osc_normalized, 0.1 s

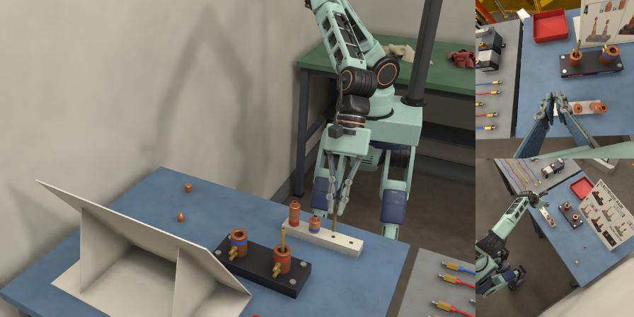R 642 -19 139, 48 -1 -88, 0 -100 0, 6. Camera 1476 60 772, -80 -30 -53, -34 94 -3

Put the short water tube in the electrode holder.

[0.067, -0.128, 0.033, 0.004, -0.009, -0.054, 1.00]
